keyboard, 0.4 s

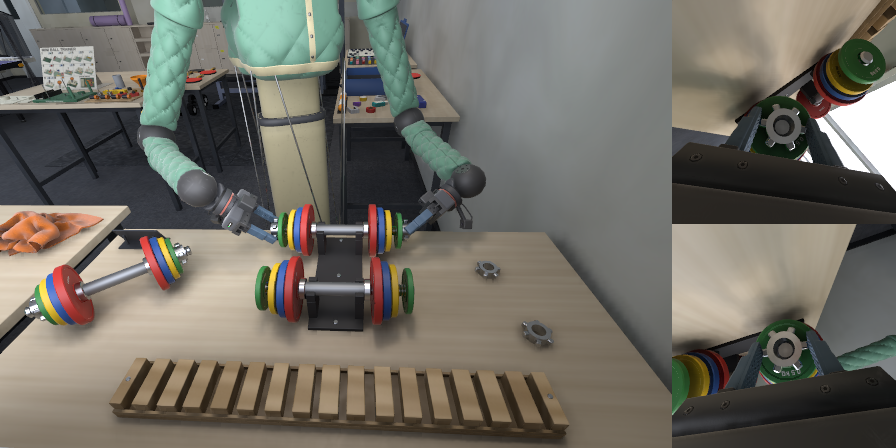R -180 491 646, 77 64 3, 5 -10 99, 59. L 168 492 625, -79 42 -46, -3 -77 -64, 59. Base. Camera 1365, -2 59 80, 100 3 0

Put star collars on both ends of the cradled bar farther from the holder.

R> d3 f1 s1 z13 L> a3 f1 w1 z13
